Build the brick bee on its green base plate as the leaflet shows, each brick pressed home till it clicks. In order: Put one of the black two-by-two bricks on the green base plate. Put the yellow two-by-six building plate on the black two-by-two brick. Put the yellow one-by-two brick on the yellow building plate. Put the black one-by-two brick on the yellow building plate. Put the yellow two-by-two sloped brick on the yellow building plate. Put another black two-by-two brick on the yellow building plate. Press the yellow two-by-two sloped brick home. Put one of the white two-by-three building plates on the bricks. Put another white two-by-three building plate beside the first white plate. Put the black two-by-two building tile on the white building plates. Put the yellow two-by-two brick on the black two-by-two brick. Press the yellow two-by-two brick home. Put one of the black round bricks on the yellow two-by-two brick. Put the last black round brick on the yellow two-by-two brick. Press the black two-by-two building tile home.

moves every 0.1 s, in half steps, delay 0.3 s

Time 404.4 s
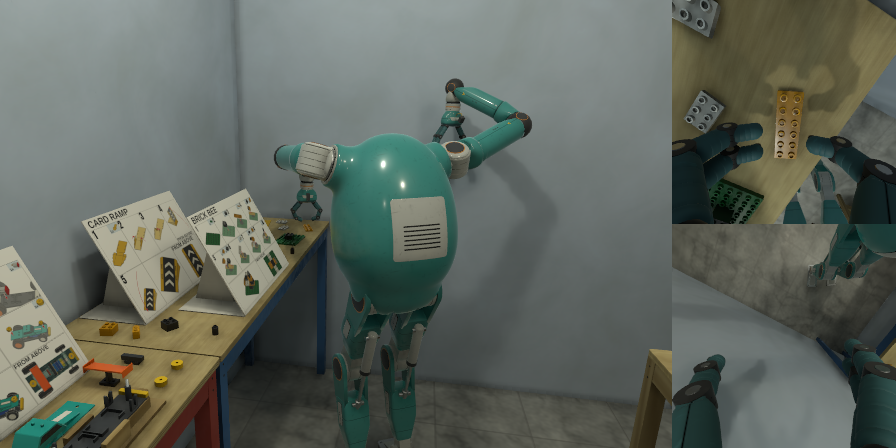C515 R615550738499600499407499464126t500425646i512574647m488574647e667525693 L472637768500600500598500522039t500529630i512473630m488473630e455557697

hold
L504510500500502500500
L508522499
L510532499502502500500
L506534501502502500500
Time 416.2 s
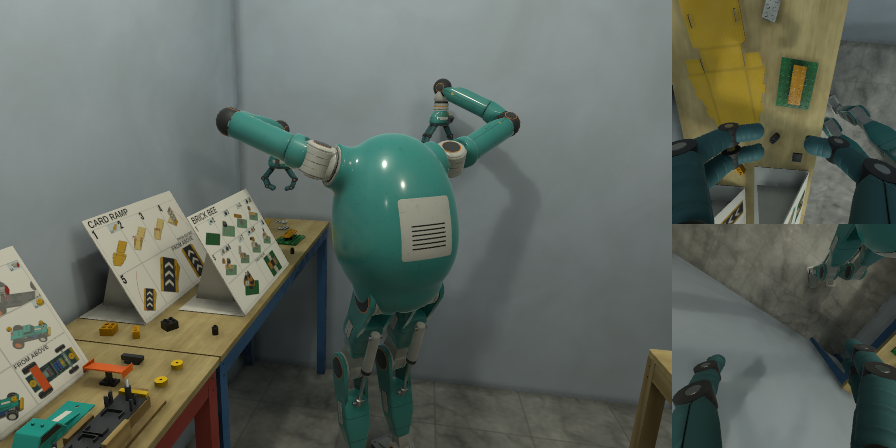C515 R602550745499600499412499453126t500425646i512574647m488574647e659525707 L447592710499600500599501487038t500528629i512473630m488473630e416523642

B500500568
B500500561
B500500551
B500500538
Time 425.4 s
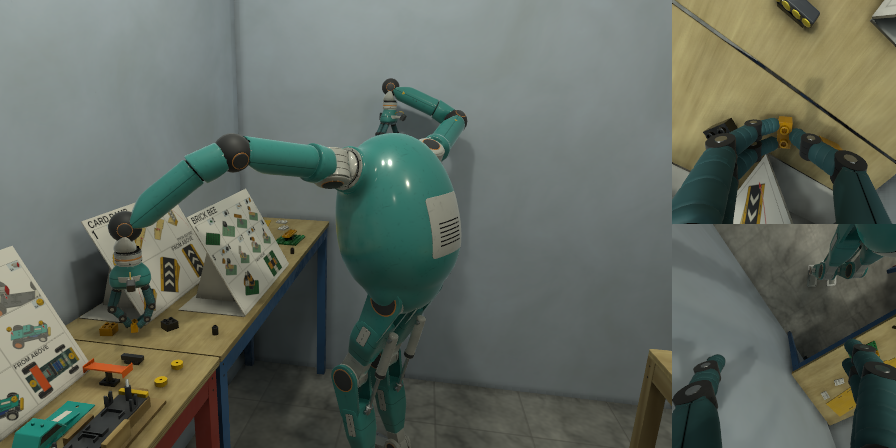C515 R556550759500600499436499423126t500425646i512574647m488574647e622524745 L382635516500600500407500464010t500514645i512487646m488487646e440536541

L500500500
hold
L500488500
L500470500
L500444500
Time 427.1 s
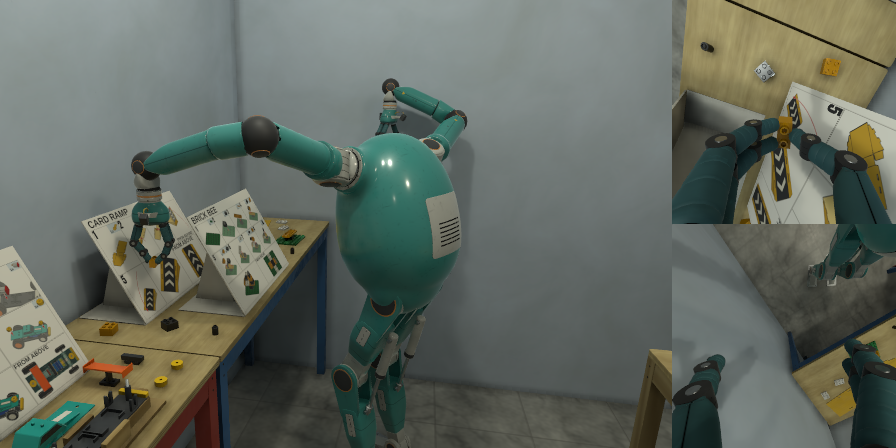C515 R556550759500600499436499423126t500425646i512574647m488574647e622524745 L386604546500600499400500493010t500514645i512487646m488487646e457525530

L515502612502532501500
L514502610500530500500
L516504611501530498500
L515502612501532498500
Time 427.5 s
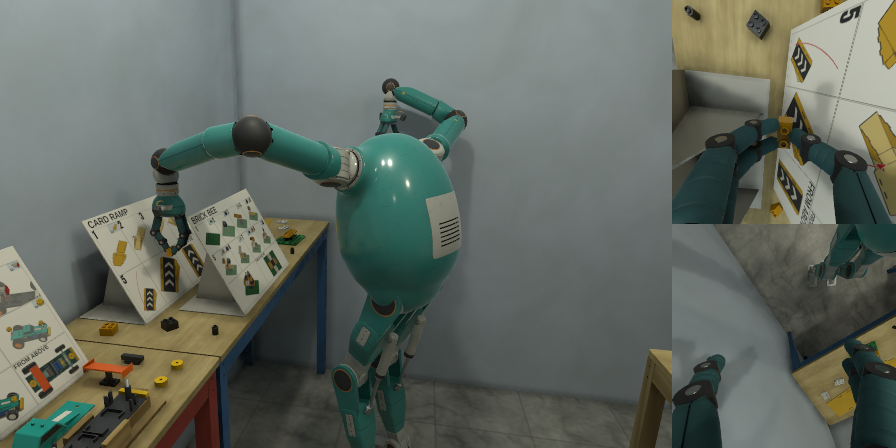C515 R556550759500600499436499423126t500425646i512574647m488574647e622524745 L390604570500600500401500516010t500514645i512487646m488487646e452526533

L515502612500532500500
L515502612502532501500
L516502611502532501500e451508563
L516502611500530500500
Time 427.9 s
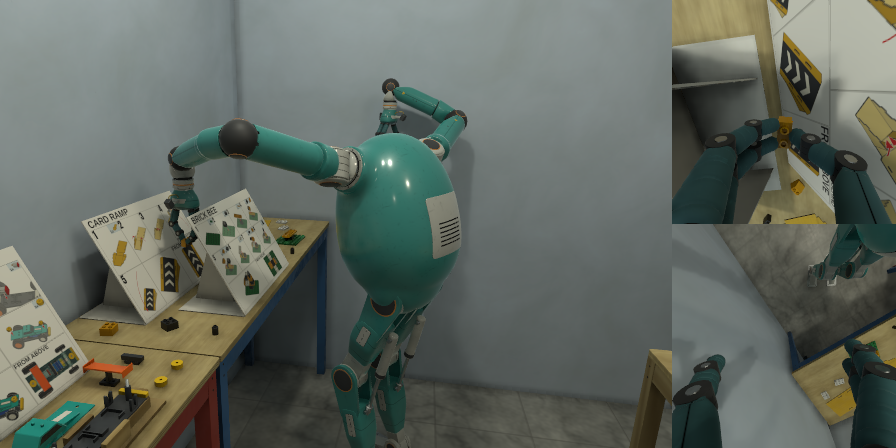C515 R555550759500600499436499423126t500425646i512574647m488574647e622524745 L393605594500600500408500538010t500514645i512487646m488487646e443528541

L513500611500530500500
L514502610501532498500
L516502611500532500500t500483492
L516502611500530500500
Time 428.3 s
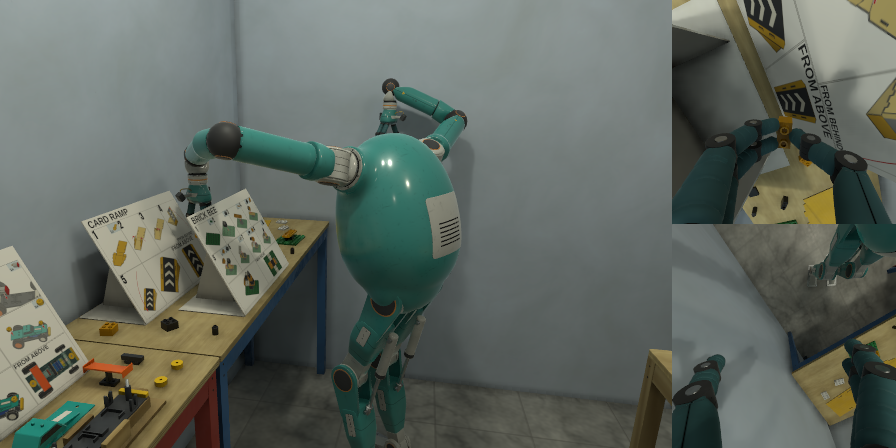C515 R555550759500600499436499423126t500425646i512574647m488574647e622524745 L397605618499600500419500559010t500514645i512487646m488487646e432530554

L516502611502530501500
L520502611502532501500
L526502610500532500500e483506598
L533502606500532500500
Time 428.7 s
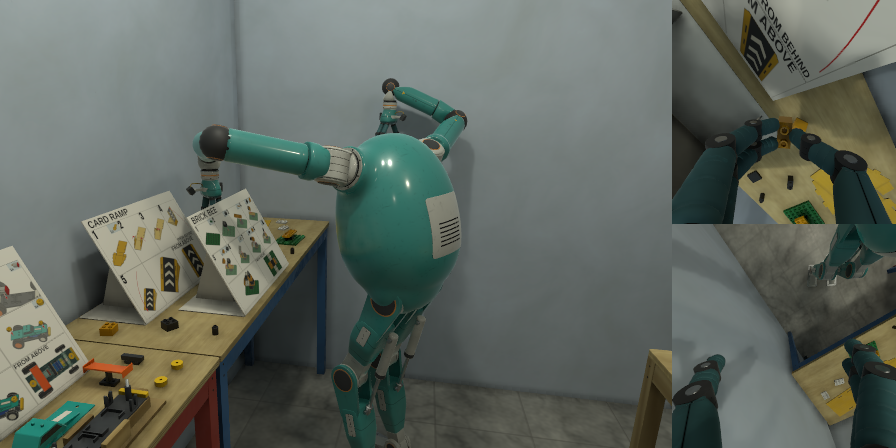C515 R555550759500600499436499423126t500425646i512574647m488574647e622524745 L400606642500600499435501576010t500514645i512487646m488487646e423533572

L543500603500532500500
L554502598500530500500
L561502594500530500500
L569502587500530500500
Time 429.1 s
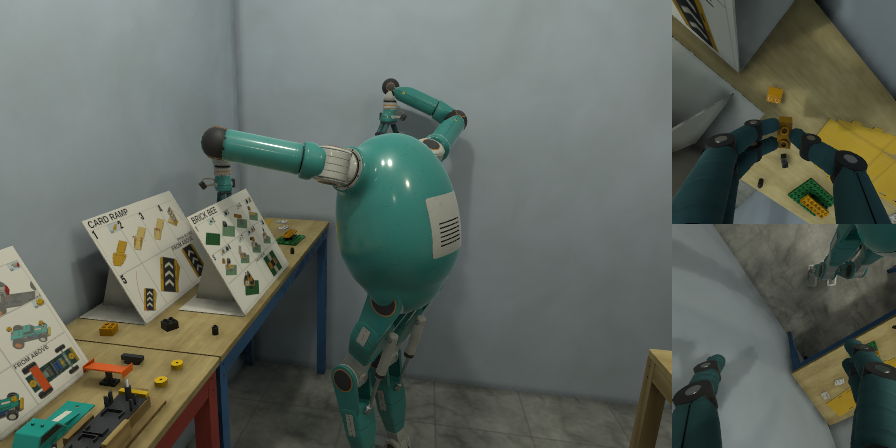C515 R555550759500600499436499423126t500425646i512574647m488574647e622524745 L406606665500600499455500589010t500514645i512487646m488487646e419535592

L575502581499530502500
L579500579499528502500
L582502579500528500500e529498584
L580502578500528500500
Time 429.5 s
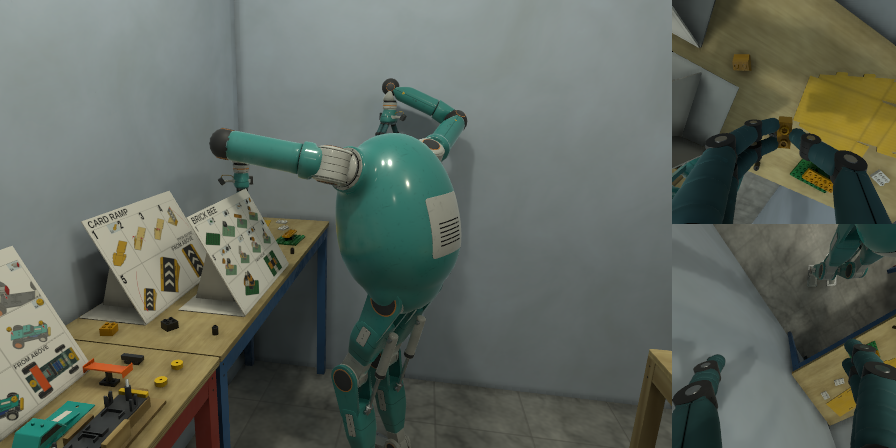C515 R555550759500600499436499423126t500425646i512574647m488574647e622524745 L419607685500600499476501597010t500514645i512487646m488487646e420538611

L580500578499530502500
L580504578497530501500
L580502578500528500500
L571520569500524500500
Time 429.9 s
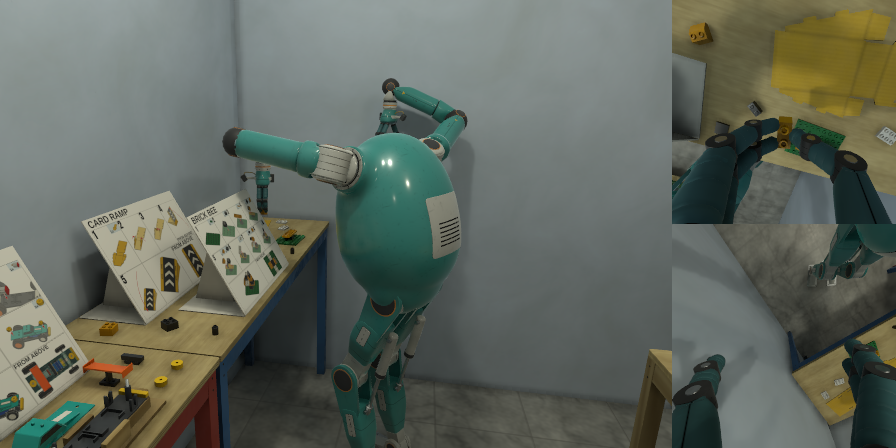C515 R556550759500600499436499423126t500425646i512574647m488574647e622524745 L436607702499600498497502600010t500514645i512487646m488487646e426538629

L558548557499520502500
L537574535500514500500
L516584516
L501574503
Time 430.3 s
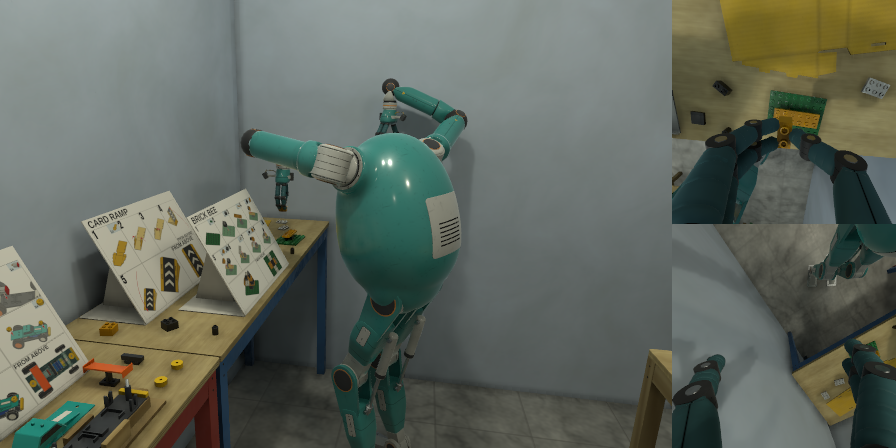C515 R556550759500600499436499423126t500425646i512574647m488574647e622524745 L453608718498600497518503598010t500514645i512487646m488487646e437541647

L498552499
L500528500
L500510500
hold
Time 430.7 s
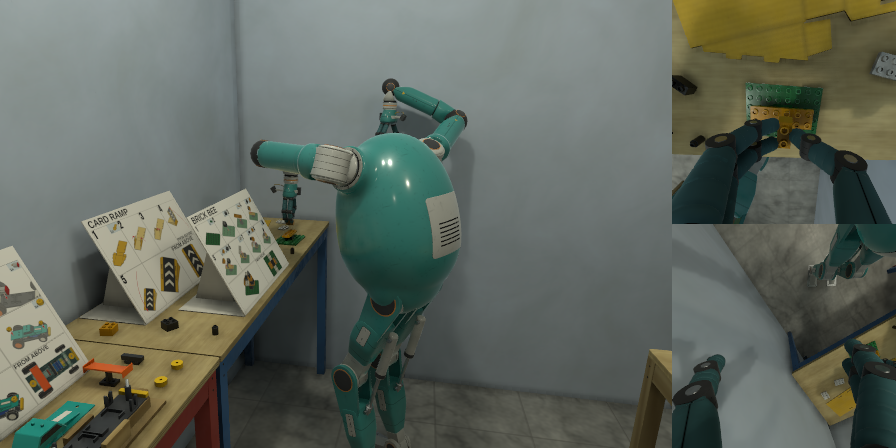C515 R555550759500600499436499423126t500425646i512574647m488574647e622524745 L457625723498600497524504597010t500514645i512487646m488487646e442550653

hold
L500502500
L500504500
L500504500
hold
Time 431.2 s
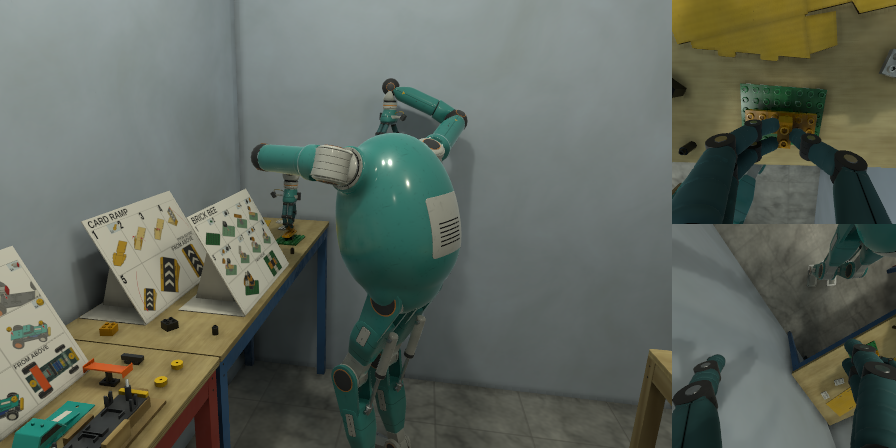C515 R555550759500600499436499423126t500425646i512574647m488574647e622524745 L458628723498600497524503597010t500514645i512487646m488487646e442552653

hold
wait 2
L499502502497500501500
L498506503496500499500
L501506503i500517492
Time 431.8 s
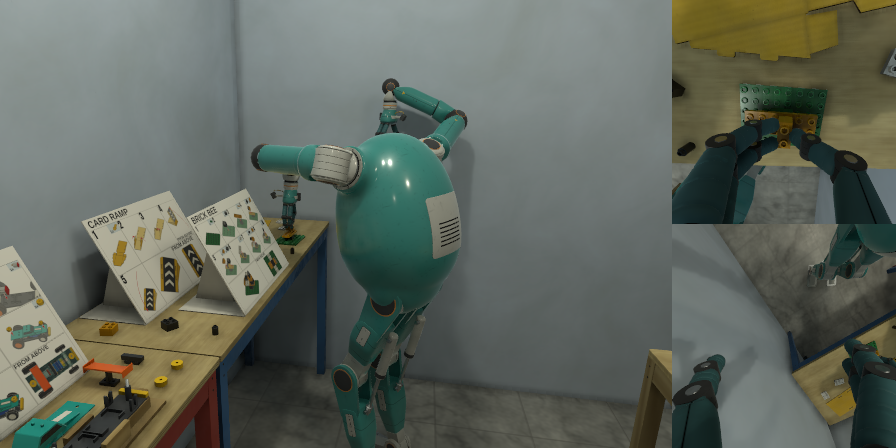C515 R556550759500600499436499423126t500425646i512574647m488574647e622524745 L458629723498600497524503597010t500514645i512487646m488487646e442553653

L500506500
L500504500
L500504500
L503504499
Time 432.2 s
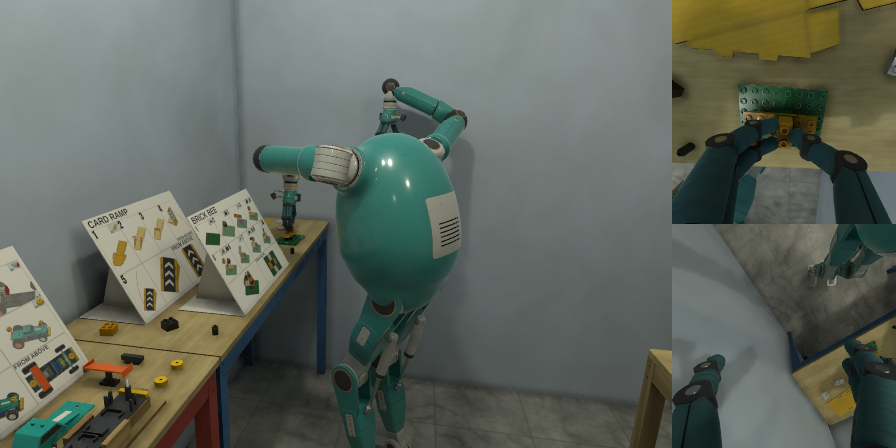C515 R556550759500600499436499423126t500425646i512574647m488574647e622524745 L457630723499600495524505597010t500514645i512488646m488487646e443554654

L501504498
L500506500
L500510500
hold
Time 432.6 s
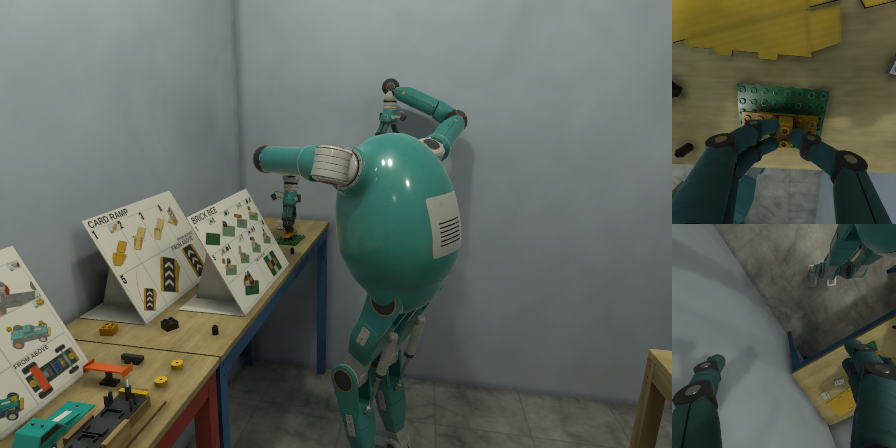C515 R555550759500600499436499423126t500425646i512574647m488574647e622524745 L458631723499600495524505597010t500514645i512488646m488487646e443554654

hold
Lt500481492i500517492m500517493
hold
hold
